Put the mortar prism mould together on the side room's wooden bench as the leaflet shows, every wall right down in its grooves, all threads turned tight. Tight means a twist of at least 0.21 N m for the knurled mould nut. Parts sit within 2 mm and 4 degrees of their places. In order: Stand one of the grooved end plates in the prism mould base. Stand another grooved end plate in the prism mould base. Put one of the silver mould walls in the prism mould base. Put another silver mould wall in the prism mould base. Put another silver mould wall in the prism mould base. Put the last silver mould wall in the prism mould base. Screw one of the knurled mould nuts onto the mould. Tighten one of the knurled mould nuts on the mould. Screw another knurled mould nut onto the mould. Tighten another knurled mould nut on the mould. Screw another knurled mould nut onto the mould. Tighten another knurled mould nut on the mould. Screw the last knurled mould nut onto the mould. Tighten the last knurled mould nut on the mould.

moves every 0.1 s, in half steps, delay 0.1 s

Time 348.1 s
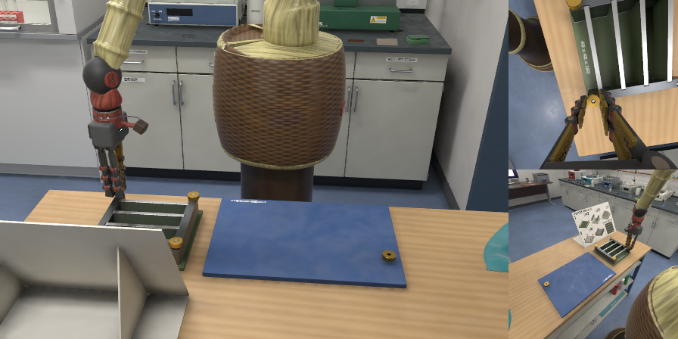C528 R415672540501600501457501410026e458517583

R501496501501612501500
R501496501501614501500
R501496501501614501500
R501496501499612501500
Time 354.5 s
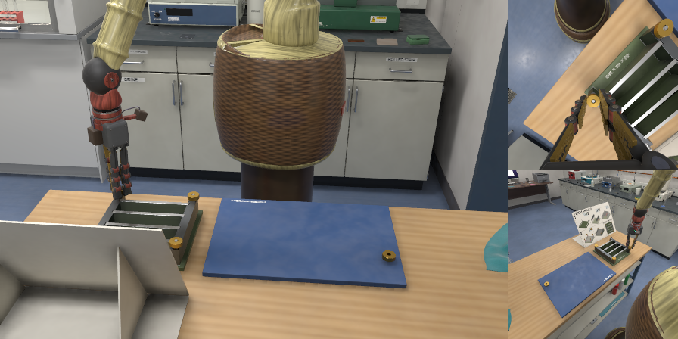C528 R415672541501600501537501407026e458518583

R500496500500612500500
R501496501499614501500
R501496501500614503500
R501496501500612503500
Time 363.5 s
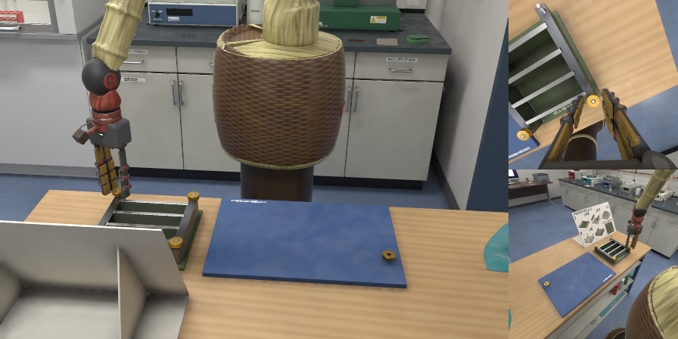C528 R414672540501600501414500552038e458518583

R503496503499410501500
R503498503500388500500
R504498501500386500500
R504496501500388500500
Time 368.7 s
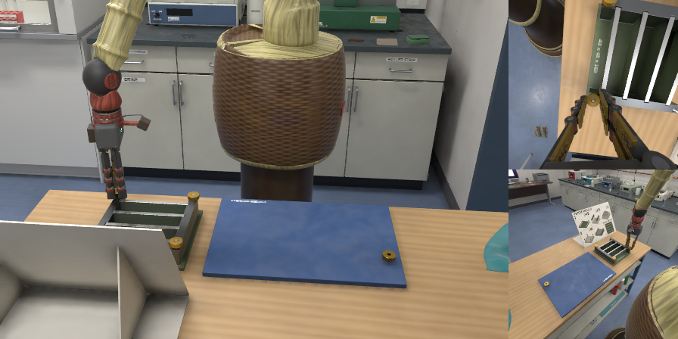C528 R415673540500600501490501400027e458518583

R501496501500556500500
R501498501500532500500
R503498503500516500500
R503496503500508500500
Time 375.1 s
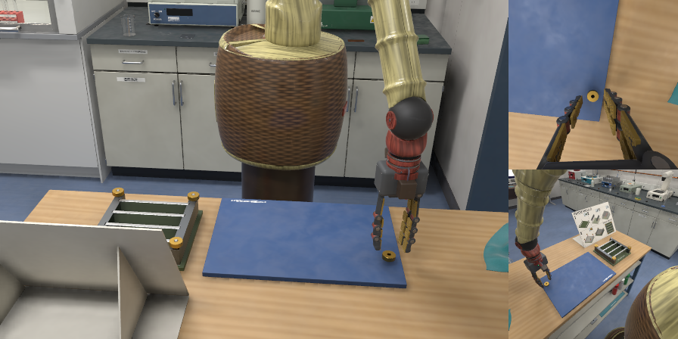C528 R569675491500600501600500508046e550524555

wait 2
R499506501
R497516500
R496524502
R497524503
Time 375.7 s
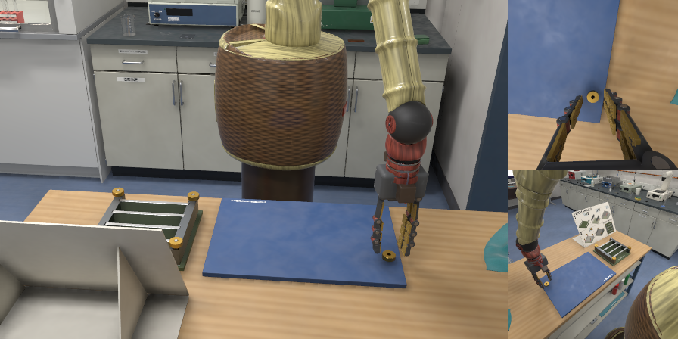C528 R568679490500600501600500508046e550527554

R499518504
R499508501
hold
hold
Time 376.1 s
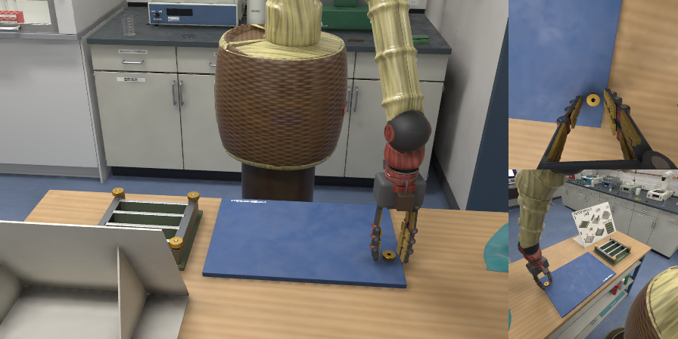C528 R568682490500600501600500508046e550530553

R500496503500500500460
R500498503500500500460
R499498501500500500460
R499496501
hold
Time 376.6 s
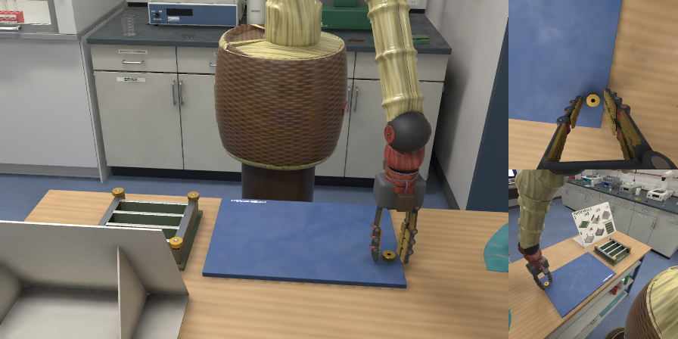C528 R568682490500600501600500508045e550530553

R499494504500500500460
R499496504500500500464
hold
R499496501
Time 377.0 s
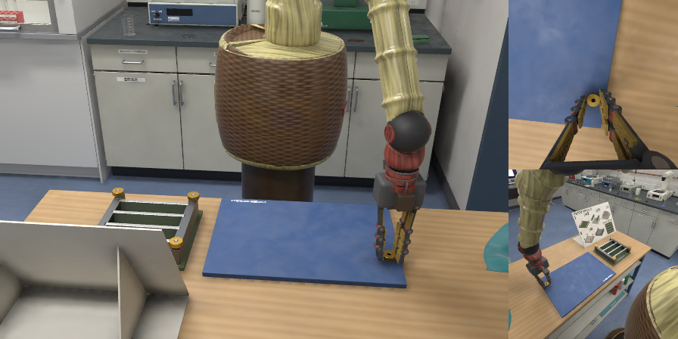C528 R568682491500600501600500508026e550530553

hold
hold
hold
R499484501
R497466503
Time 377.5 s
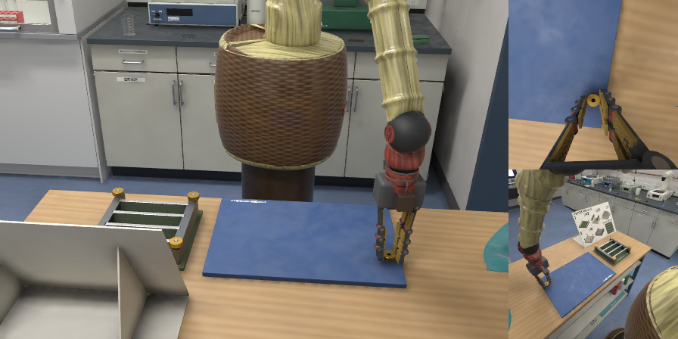C528 R568681490500600501600500508026e550529553

R495436503499496499500
R485416505500492500500
R459412504500480500500
R429428504501468501500
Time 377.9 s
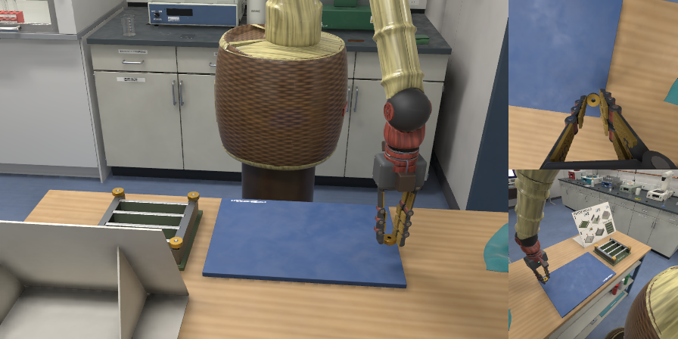C528 R563665491500600500598500519026e547517558

R405456504503464500500
R393482503501462501500
R388496505500462500500
R390496506499462501500
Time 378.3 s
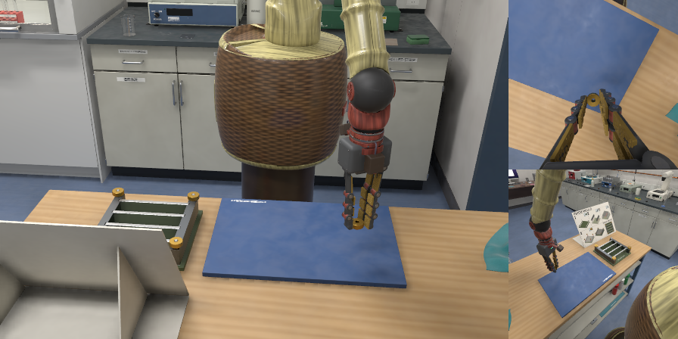C528 R544661491501600501591499542026e534512558

R390494506499462501500
R390496509500462503500
R390496506500462503500
R390498506500462500500
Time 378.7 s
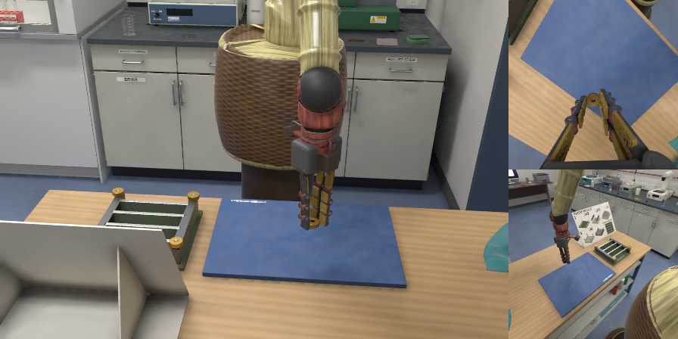C528 R518661491500600501573499568026e522511559

R388496505500462500500
R388496505499462501500
R390496506499462501500
R390496506499464501500
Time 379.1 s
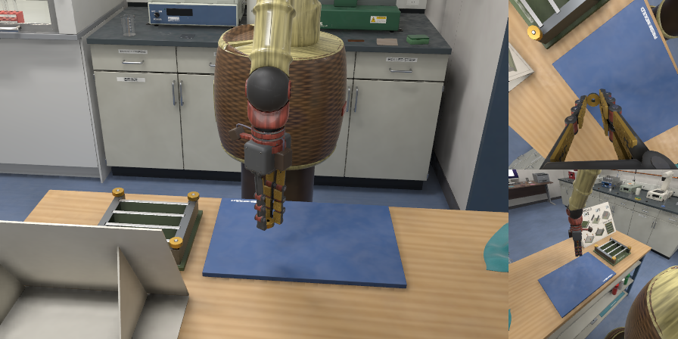C528 R495661492501600501552499585026e508512559

R390496506500464503500
R390496506500462503500
R391496505499462501500
R390496506499462501500
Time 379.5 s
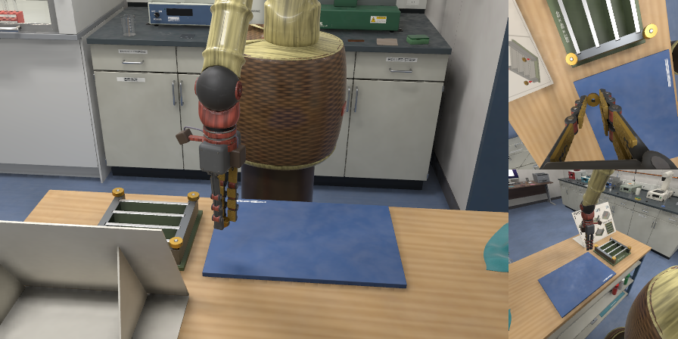C528 R475661492501600501530499595026e496514560

R390496506499462501500
R390496506500462500500
R390496506500462500500
R390496506500462503500
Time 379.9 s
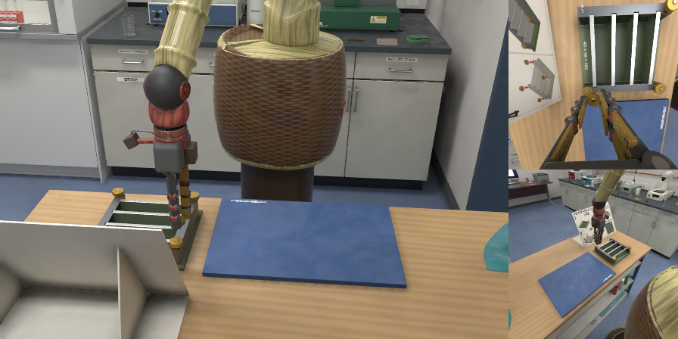C528 R451661493502600501502499600026e483519561

R391496505497462503500
R394498505499462501500
R398496506499464501500
R405496504500464503500
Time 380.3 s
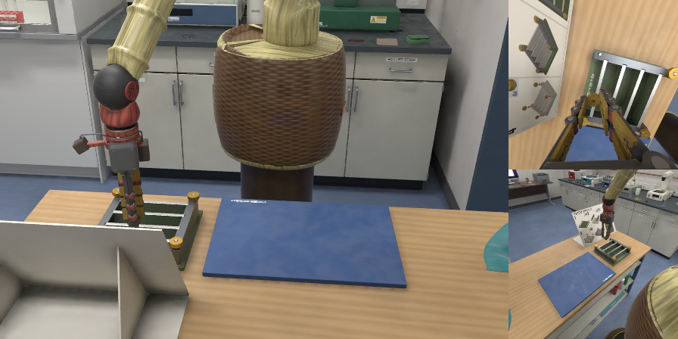C528 R426661493501600501472500596026e471526563

R418500505499462501500
R432504504499462501500
R449510503499462501500
R463512502500464503500
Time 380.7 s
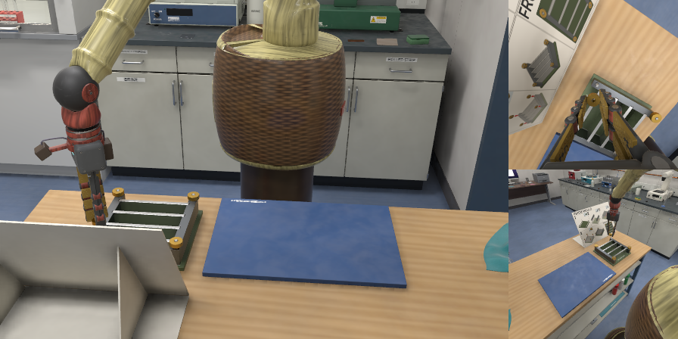C528 R412663493501600501446500584026e463533564

R482512502500476503500
R493510502499488501500
hold
R503498503500498500500
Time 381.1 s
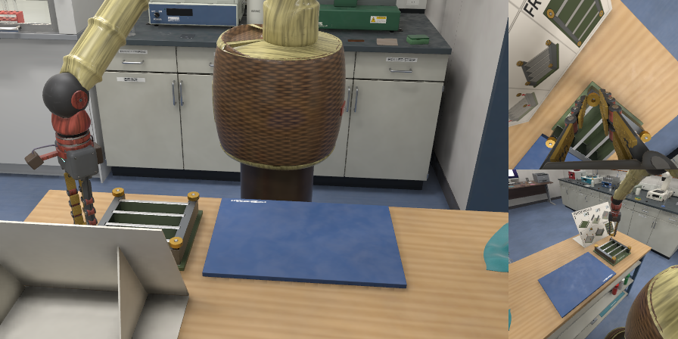C528 R410666494500600501439500580026e461537564

hold
hold
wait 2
R504496501
R507496501
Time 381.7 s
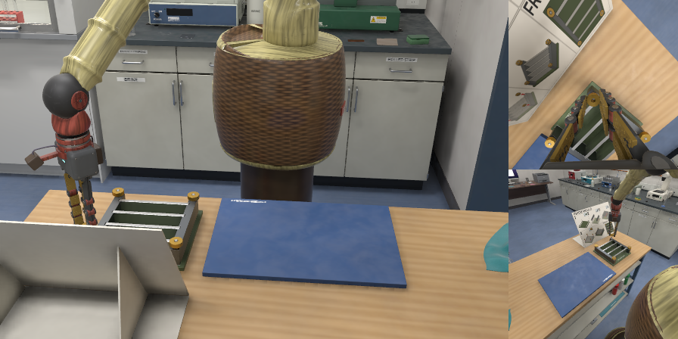C528 R410666494500600501439500579026e461537563

hold
hold
hold
hold
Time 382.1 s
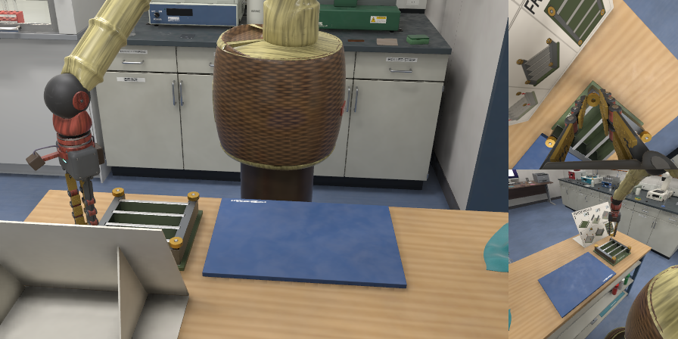C528 R410666493500600501439500579026e461536563

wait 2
R501500501
R499504501
R500506503
R501504501
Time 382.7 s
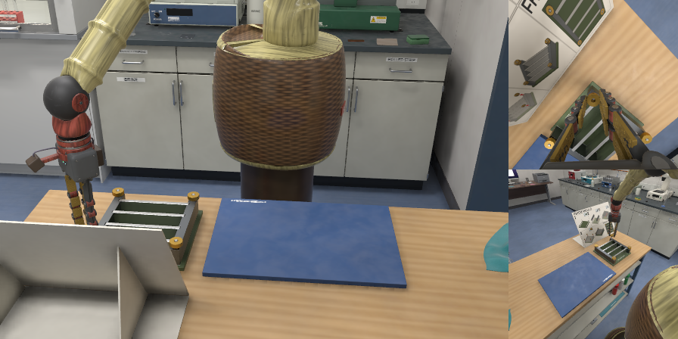C528 R410668493501600501439500579026e461538563

R504504501
R504504501
R503504503
R501504501
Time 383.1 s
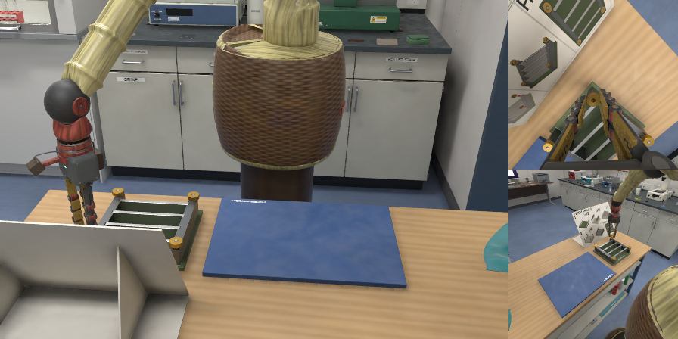C528 R410669493500600501439500579026e461539563

hold
hold
hold
R503500503
R503504503
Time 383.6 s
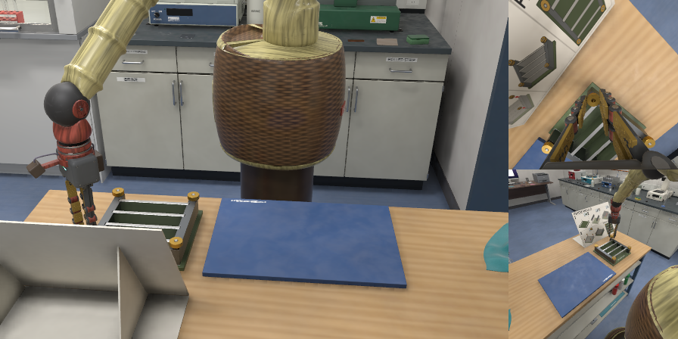C528 R410670493500600501439500579026e461540563

R503506503
R503504500500508500500
R503500500500546500500
R503500500499586501500
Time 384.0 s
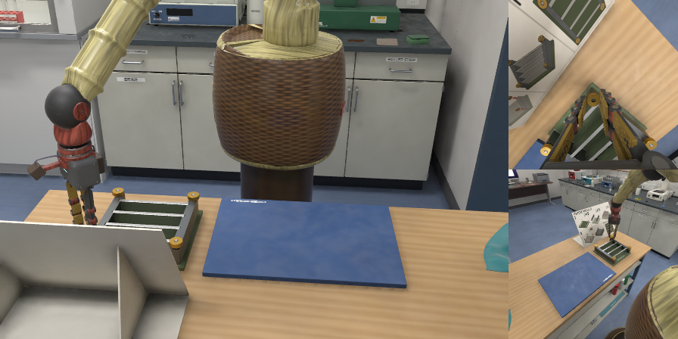C528 R410671494501600501450499586026e461541562

R501500499499608501500
R501500499500612500500
R500500500500614500500
R500500500500614500500
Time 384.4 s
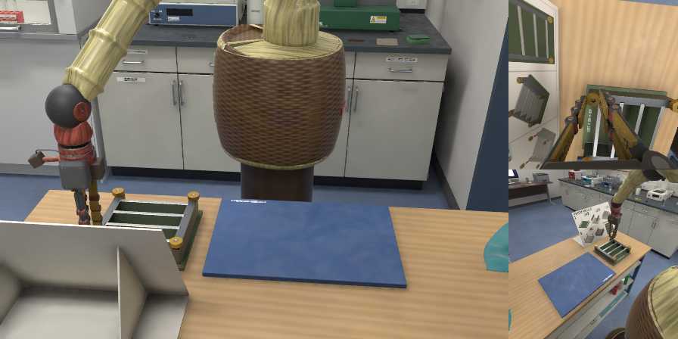C528 R410671494500600501516499599026e461541562

R500500500500614500500
R501500501500614500500
R501500501499614501500
R501500501500614500500
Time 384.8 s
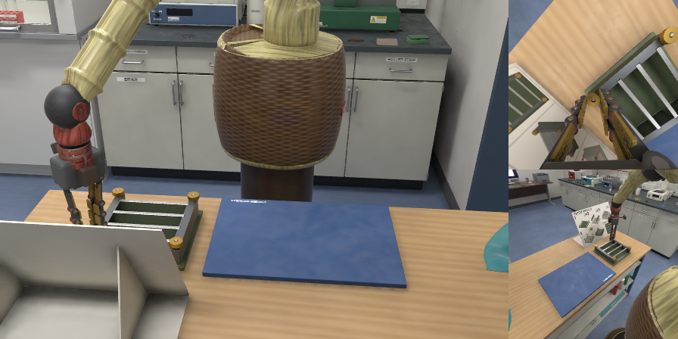C528 R410671494501600501583499555026e460541563

R501500501500612500500
R501500501500612500500
R501500501500614500500
R501500501500614500500
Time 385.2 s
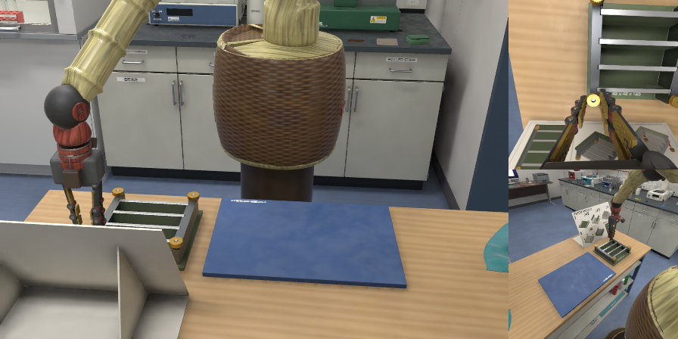C528 R410671494501600501595499468026e460541563

R501500501500614500500
R501500501500614503500
R503500503500614503500
R503500503500614500500
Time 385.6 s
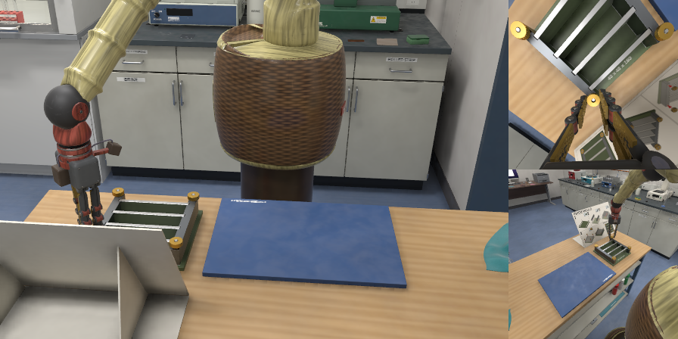C528 R410671494500600501550501413026e461541562

R503500503500614500500
R503500503500614500500
R503500503500612500500
R503500503500612500500
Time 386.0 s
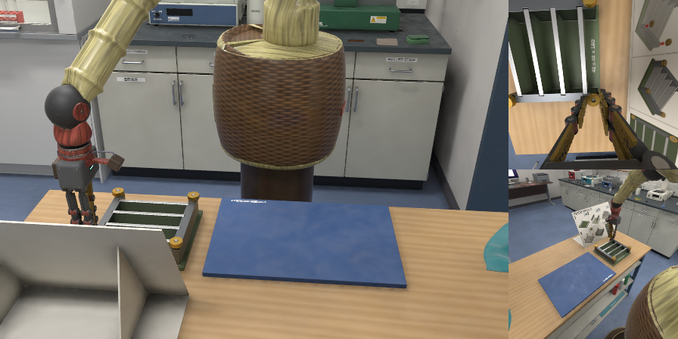C528 R410671494501600501471501404026e460541563

R504500501501614501500
R504500501501614501500
R504500501500614500500
R503500500500614500500
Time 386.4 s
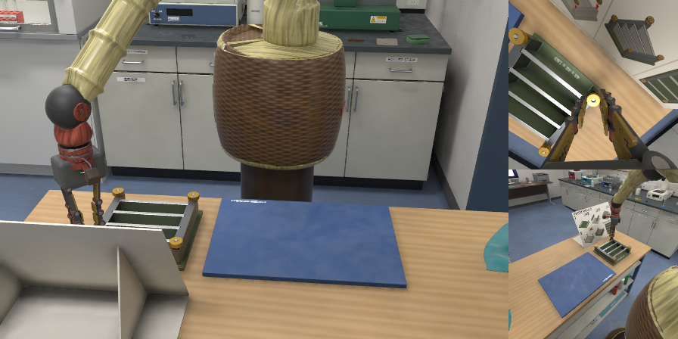C528 R410671494500600501411501455026e460541563

R503500500500614500500
R503500500500606500512
R503498500500572500500
R503498500500536500500
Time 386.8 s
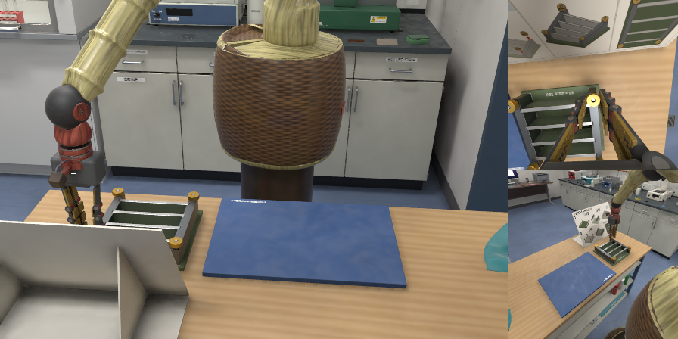C528 R410671494501600501406500533026e460541562

hold
hold
hold
hold
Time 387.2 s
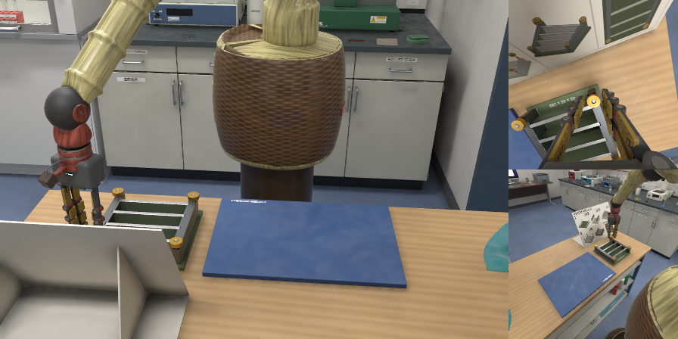C528 R410672493501600501408500538038e460541562

hold
hold
hold
R503494503499454501500
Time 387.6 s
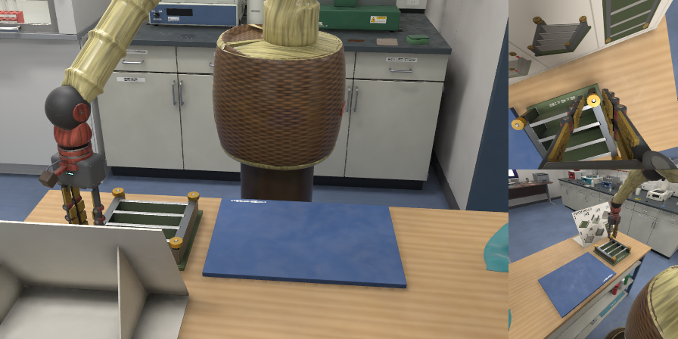C528 R410672493501600501408500538038e460541562

R503494503499408501500
R503494503500388500500
R503496503500388500500
R503496503500388500500
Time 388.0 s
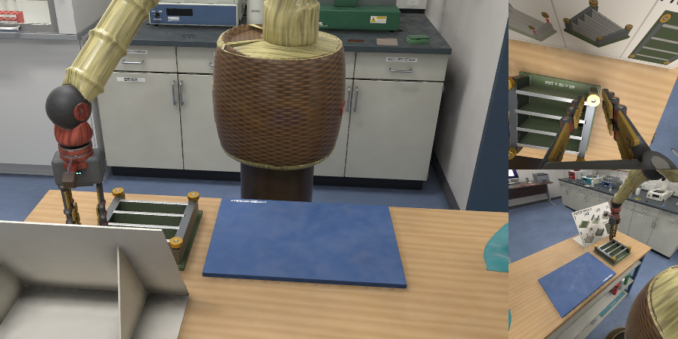C528 R410671494500600500406501467038e461540563

R503496503500388500500
R503496503500388500500
R501496501500388500500
R500496503500386500500
